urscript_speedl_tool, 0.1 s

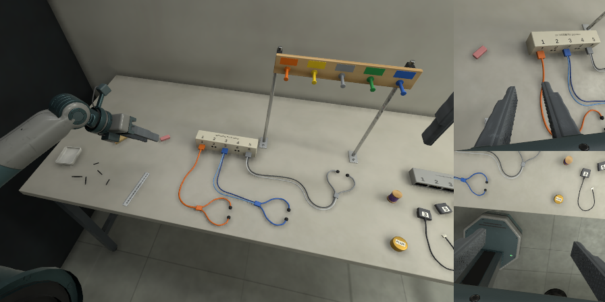R 398 300 258, 0 100 0, 96 0 -27, 128. L -253 608 551, 46 80 39, 88 -37 -29, 38. Camera 808, 0 78 63, 100 0 0

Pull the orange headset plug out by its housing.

speedl(in_tool([0.001, 0.000, 0.000, 0.00, 0.00, 0.00]), a=5) # right
rq_move(0) # right
speedl(in_tool([0.047, 0.081, 0.224, 0.39, -0.43, 0.01]), a=5) # left
rq_move(180) # left
